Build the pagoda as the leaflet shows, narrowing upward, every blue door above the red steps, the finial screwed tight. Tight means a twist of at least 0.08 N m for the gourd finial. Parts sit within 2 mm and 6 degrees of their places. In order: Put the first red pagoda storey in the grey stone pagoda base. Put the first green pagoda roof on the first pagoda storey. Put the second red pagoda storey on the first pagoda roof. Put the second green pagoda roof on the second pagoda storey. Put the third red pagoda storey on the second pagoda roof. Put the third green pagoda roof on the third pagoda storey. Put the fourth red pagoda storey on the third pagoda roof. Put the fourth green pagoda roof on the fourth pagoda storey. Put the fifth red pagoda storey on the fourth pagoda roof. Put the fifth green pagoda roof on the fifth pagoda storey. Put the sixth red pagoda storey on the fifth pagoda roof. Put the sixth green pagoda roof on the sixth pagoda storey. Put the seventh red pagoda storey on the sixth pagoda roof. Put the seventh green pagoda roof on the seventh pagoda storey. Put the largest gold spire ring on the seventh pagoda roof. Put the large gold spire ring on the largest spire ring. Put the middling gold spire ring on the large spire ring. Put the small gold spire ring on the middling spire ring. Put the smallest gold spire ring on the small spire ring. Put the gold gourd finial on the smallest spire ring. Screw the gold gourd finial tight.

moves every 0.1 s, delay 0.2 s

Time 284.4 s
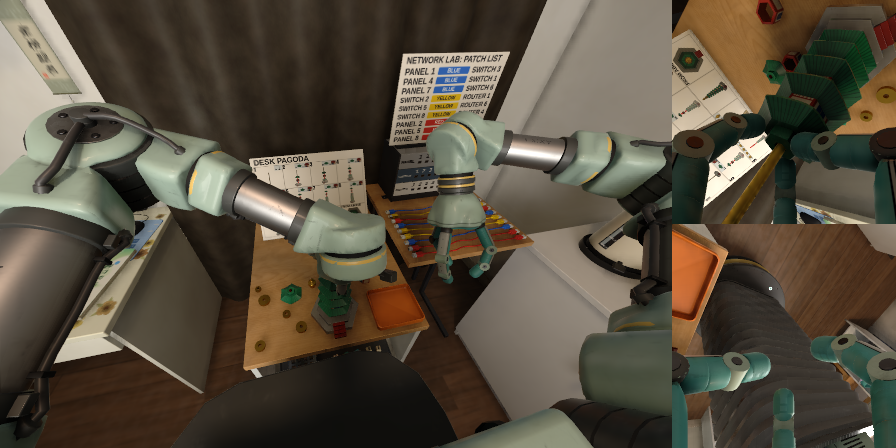C541 R555589313511587453521451415040t500480633i528516647m472516647e610539306 L497599324491583555515555418029t500514633i524488649m476488649e436527301

hold
hold
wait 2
R493505505 L500489496
R486513514 L500479490
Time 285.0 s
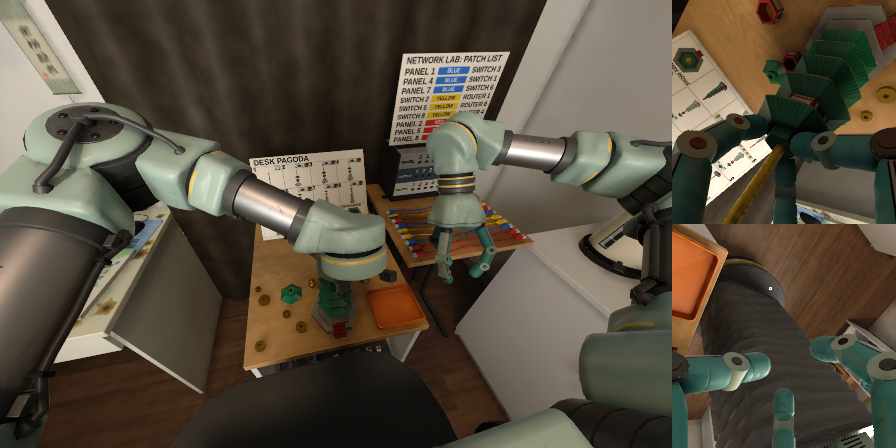C541 R555589313511587453521451415040t500480633i528516647m472516647e610539306 L497599324491583555515555418026t500514633i522489649m479489649e436527301

R476524527 L501471475
R468532536 L499469462i501499499m499499499e504478492
R462539543500501500500 L483469457500496500500i501498498m499498498
R459543546500501500500 L463469463500492500500
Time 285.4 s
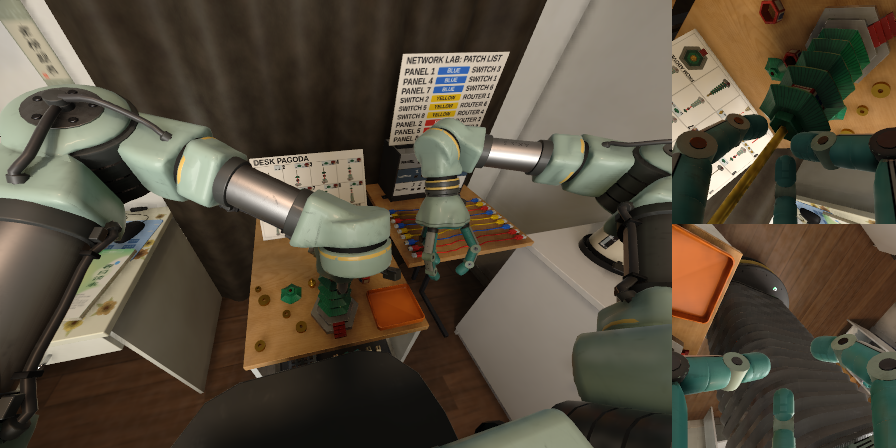C541 R549596320511587452521451415040t500480633i528516647m472516647e603541313 L497592318491583555515556418025t500514633i522489649m479489649e437521299

R458545548500501499500 L445471474500485500500i501498499m499498499
R458546548500501499500 L437473483500480500500
R458548547 L434476490500475500500m499499500e454486481
R461549546500501500500 L434480493500472500500
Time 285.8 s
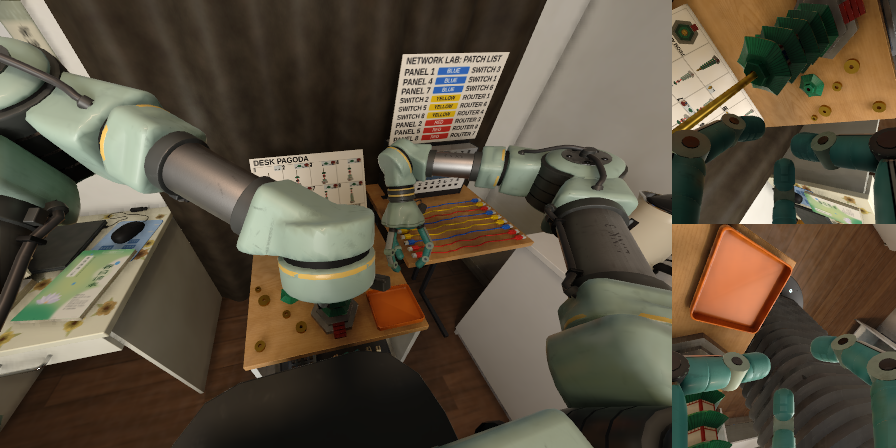C541 R537609335511587451520450416040t500480633i528516647m472516647e590546322 L485583308486583554524556420028t500514633i522487647m478487647e431515295

R464551542 L435486494499470501500
R469550536 L435491494499469501500
R478546524 L435496494500468501500
R488538513 L434499494500469500500
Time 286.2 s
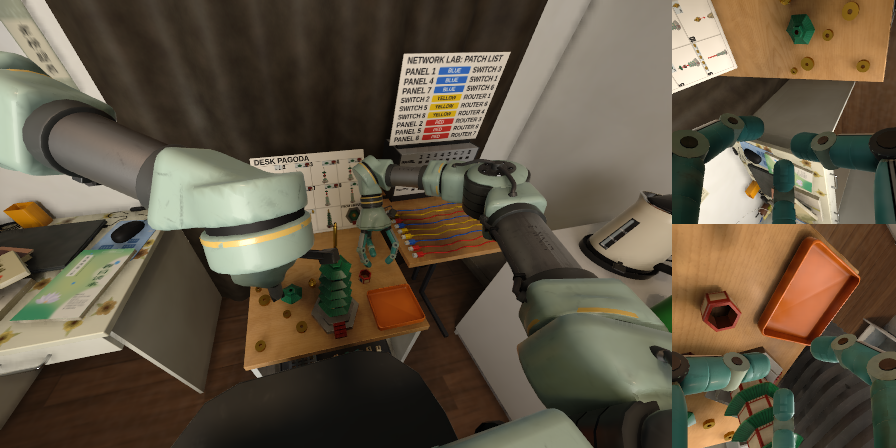C541 R523629351511586450519449416040t500480633i528516647m472516647e563559331 L460577306467583545551555434029t500514633i523487647m477487647e413509286

R495523504 L433503494500470500500e454509478
R499511500 L434506494500471500500e453513477
L436510494500474501500e455515477
L440511495500479501500
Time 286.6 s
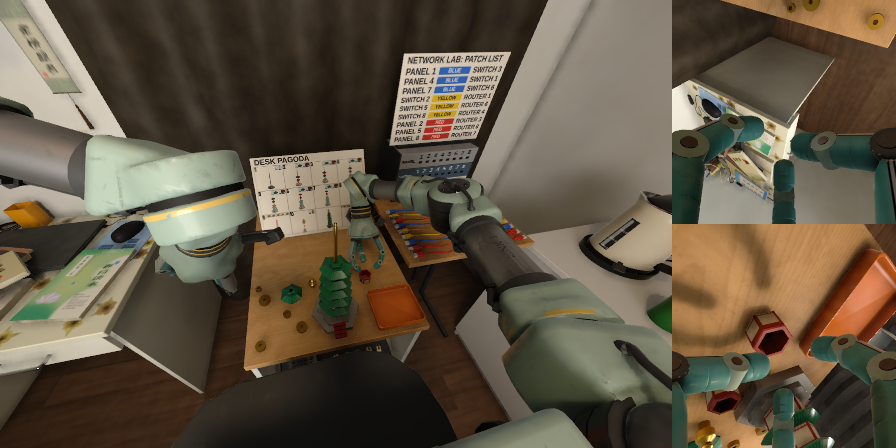C541 R520639355511586450519449416040t500480633i528516647m472516647e555565331 L437577304454584530571555456029t500514633i523487647m477487647e397511278

L449510495500485501500
L461507496
L477504497501496500500
hold
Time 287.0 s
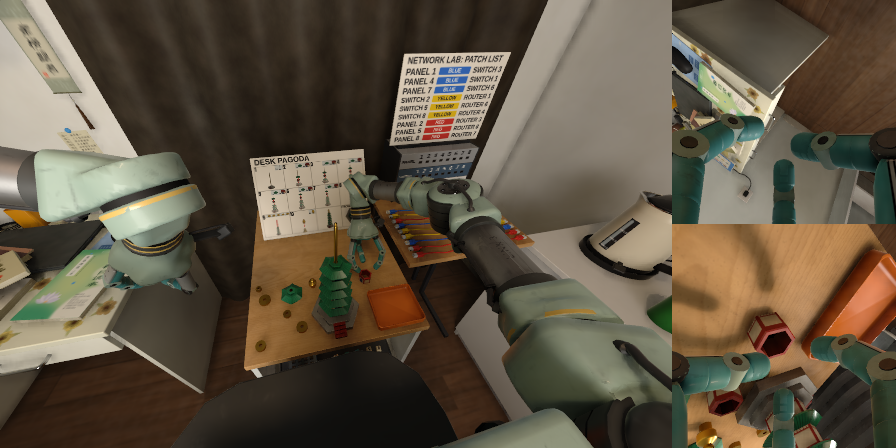C541 R520639355511586451519450416040t500480633i528516647m472516647e555566331 L420581302449583520578555471029t500514633i523487647m477487647e387514272

hold
hold
hold
hold
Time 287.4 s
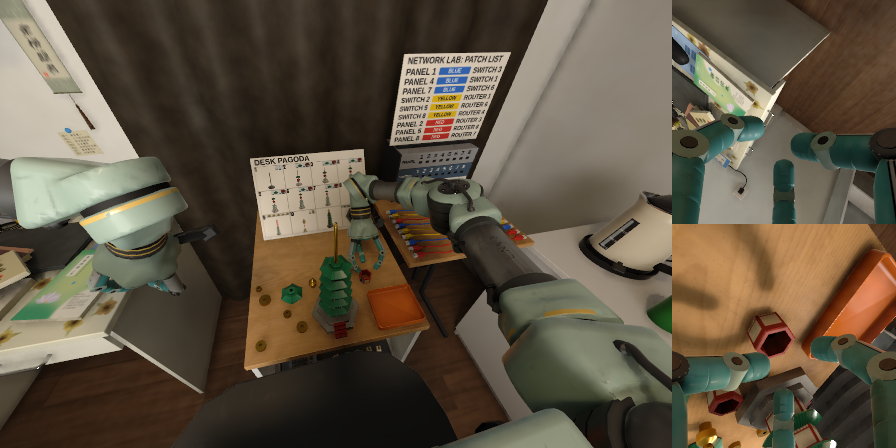C541 R520639355511586451519450416040t500480633i528516647m472516647e555566331 L416582302448583520579555473029t500514633i523487647m477487647e382515268

hold
R501498498 L501499499
hold
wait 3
R501504498
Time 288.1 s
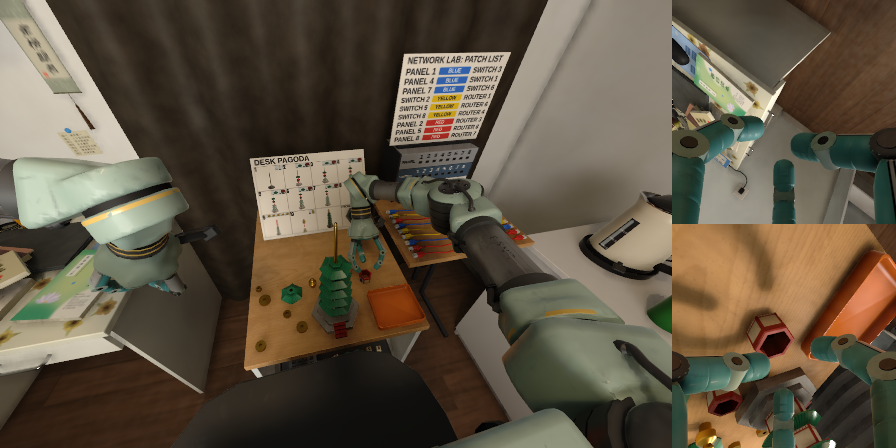C541 R520639355511586451519450416040t500480633i528516647m472516647e556566331 L416582302448583520579555473029t500514633i523487647m477487647e383515268

R501510497
R501518496
R501521496
R501519496
R501515496500500500500
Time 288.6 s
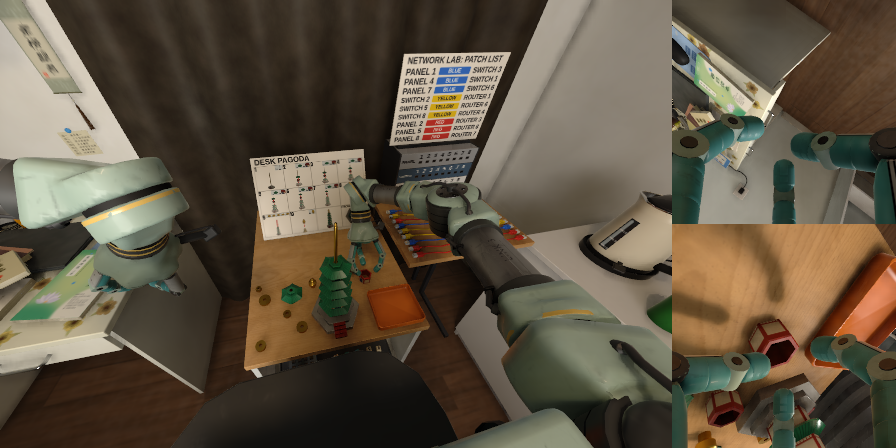C541 R520644355511586451519450416040t500480633i528516647m472516647e555569331 L416582302448583520579555473029t500514633i523487647m477487647e383515268

R500508496
hold
R500500498
hold
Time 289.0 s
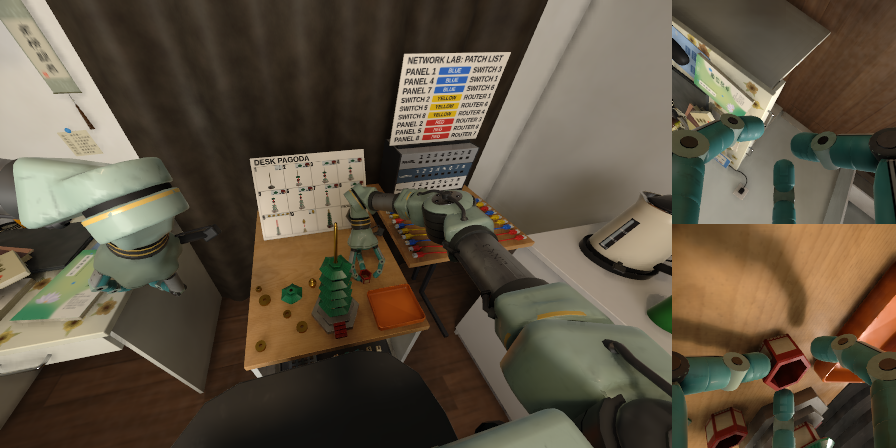C541 R521648354511586451519449416040t500480633i528516647m472516647e554571330 L416582302448583520579555473029t500514633i523487647m477487647e383515268

hold
Ri495498501m504498501
Ri496498501
Ri495497500m505498500
Ri494497499m506497499
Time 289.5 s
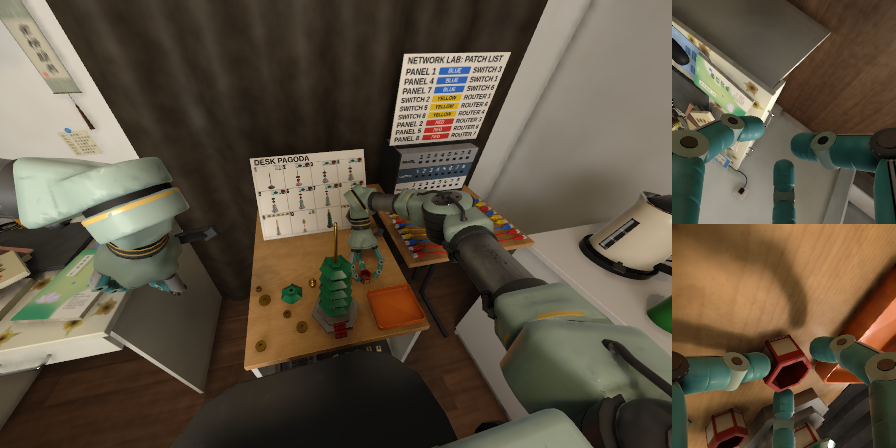C541 R521648354511586451519449416038t500480633i526515647m474515647e554572330 L416582302448583520579555473029t500514633i523487647m477487647e383515268

Ri494497499m506497499
Ri494497499m506497499
Ri494497499m506497499
Ri493497499m507497499
Ri492497498m508497498
Ri491497497m509497497
Rt500501500i490497497m510497497
hold
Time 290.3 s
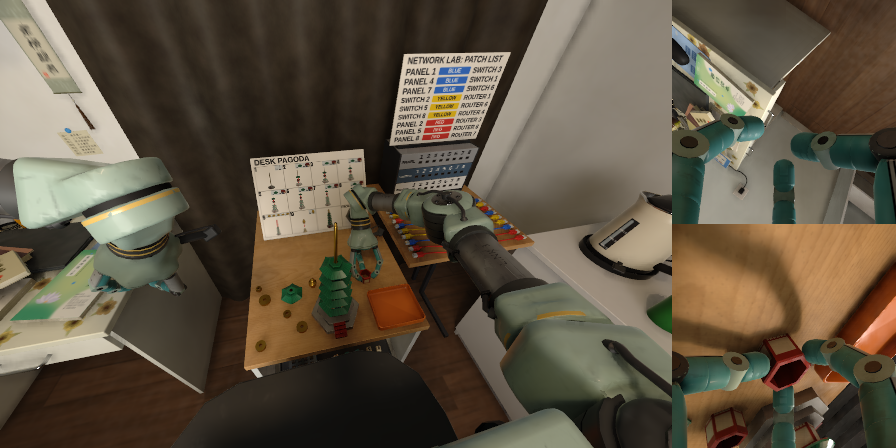C541 R521648354511586451519449416031t500480634i522512648m478512648e554572330 L416582302448583520579555473029t500514633i523487647m477487647e383515269

hold
R501493498
R501484498
R500467497
R498451496
R495434493500498500500
R492425490500494500500
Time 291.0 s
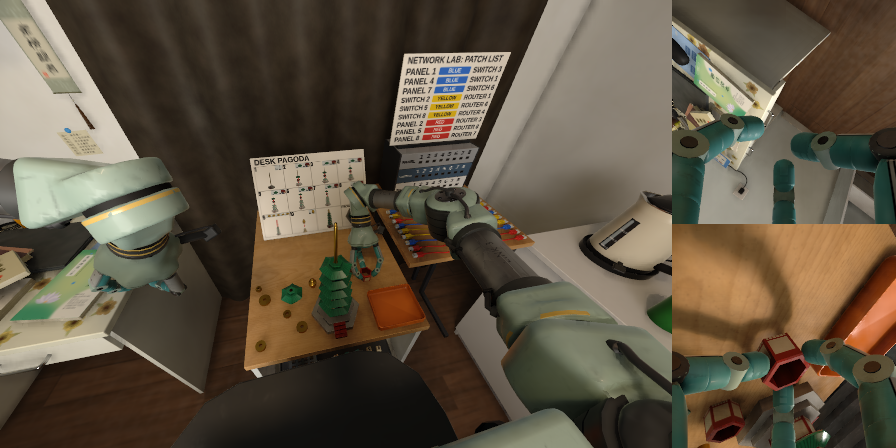C541 R520642354511586451519450416031t500480634i522512648m478512648e557566331 L416582302448583520579555473029t500514633i523487647m477487647e383515268

R490421487499487500500
R489422486499481500500
R488423485499476499500e481446496
R487424485499472499500
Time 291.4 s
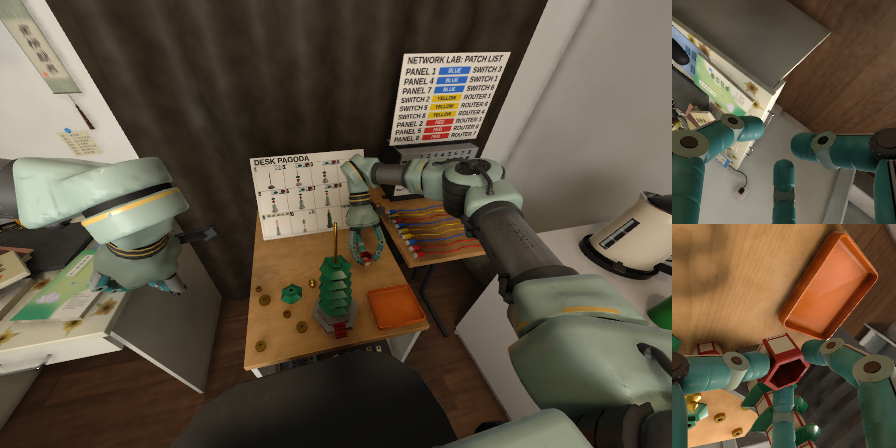C541 R518621352514587452524450417031t500480634i522512648m478512648e559553331 L416582302448583520579555473029t500514633i523487647m477487647e383515268

R486425483499470499500
R486426483499469500500
R485427481500469500500
R484428479500469500500
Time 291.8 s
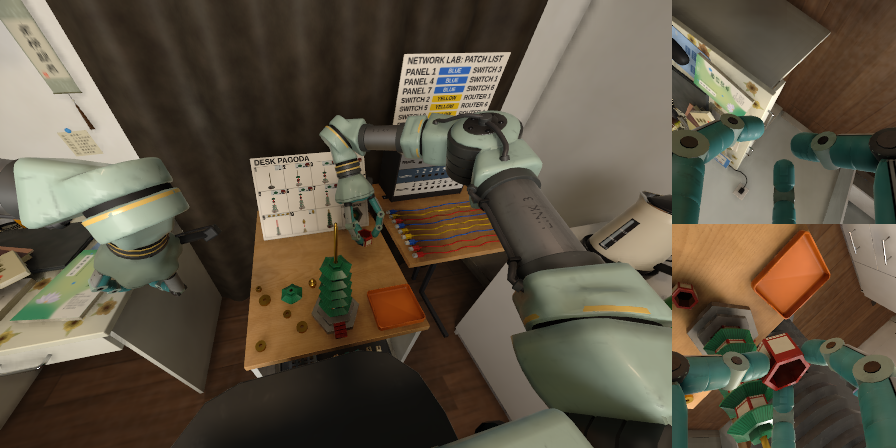C541 R515596347528586458548449428031t500480634i522512648m478512648e553534329 L416582302448583520579555473029t500514633i523487647m477487647e383515268

R481430475500469499500 L501498499
R478435470500471499500
R471452462499475499500
R466472457499480500500
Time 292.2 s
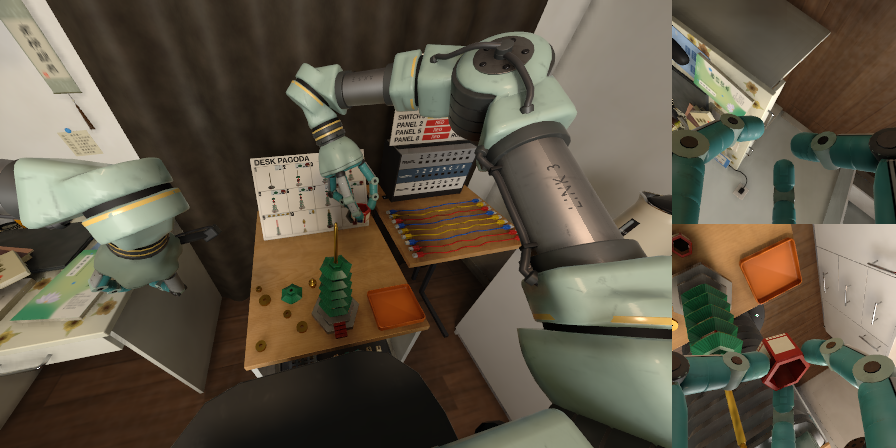C541 R509569340543586473572449453031t500480634i522512648m478512648e542507318 L416582302448583520579555473029t500514633i523487647m477487647e383515269

R470495462499486500500
R480508474
R491511487
hold
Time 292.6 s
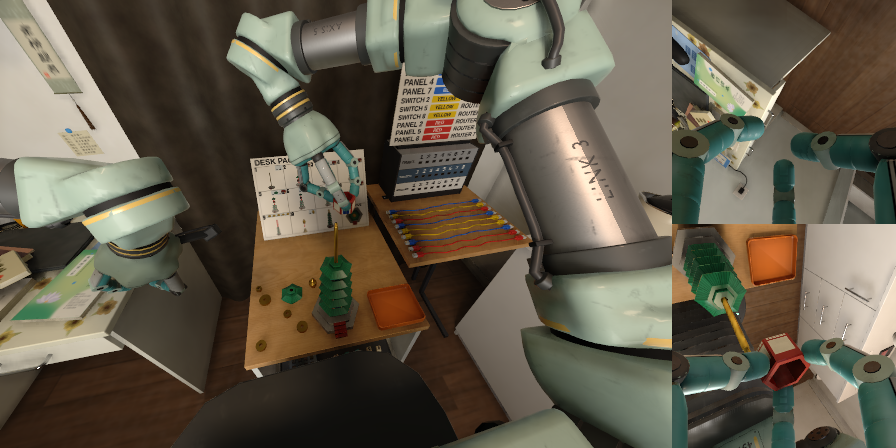C541 R498560328549586483581448471031t500480634i522512648m478512648e535502314 L417582302448583520579555473029t500514633i523487647m477487647e383515269

hold
hold
hold
hold
